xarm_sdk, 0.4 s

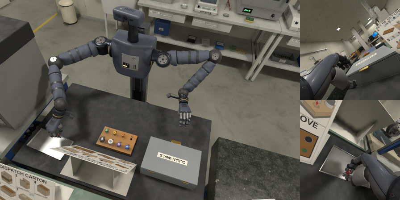R 661 -303 867, 0 0 -100, 96 -28 1, 6, tips 15 34 124, 25 54 126, 6 55 125, -9 41 57, -21 41 52. L 397 439 957, 70 15 -70, -68 -15 -72, 50, tips 15 -15 124, 21 -79 126, 4 -79 125, -12 -80 122, -27 -82 110. Base. Camera 1116 363 2005, -62 -12 -77, -27 96 6
right.set_servo_cartesian([660.9, -302.8, 867.1, 179.7, 0.0, 73.9])
right.set_gripper_position(49)
right.move_thumb(15.3, 34.0, 124.0)
right.move_index(24.5, 54.3, 125.6)
right.move_middle(6.1, 54.8, 124.9)
right.move_ring(-9.5, 40.5, 57.3)
right.move_little(-21.4, 41.3, 51.7)
left.set_servo_cartesian([397.3, 439.0, 957.1, -134.1, -0.1, -78.0])
left.set_gripper_position(439)
left.move_thumb(14.6, -14.5, 124.3)
left.move_index(21.1, -79.3, 125.7)
left.move_middle(4.3, -78.9, 125.3)
left.move_ring(-12.4, -80.0, 121.8)
left.move_little(-27.4, -82.1, 109.6)
base.move(0.0, 0.0, 0.0)

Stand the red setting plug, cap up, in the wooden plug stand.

right.set_servo_cartesian([645.5, -292.8, 910.0, 179.7, 0.0, 73.9])
right.set_gripper_position(0)
right.move_thumb(16.3, 43.8, 121.1)
right.move_index(22.9, 48.7, 123.6)
right.move_middle(6.1, 51.1, 122.9)
right.move_ring(-10.5, 41.5, 56.3)
right.move_little(-21.1, 41.5, 51.2)
left.set_servo_cartesian([397.1, 439.2, 957.1, -134.1, -0.1, -78.0])
left.set_gripper_position(438)
left.move_thumb(14.8, -15.1, 124.3)
left.move_index(21.1, -79.4, 125.7)
left.move_middle(4.3, -79.0, 125.3)
left.move_ring(-12.4, -80.2, 121.8)
left.move_little(-27.3, -82.1, 109.6)
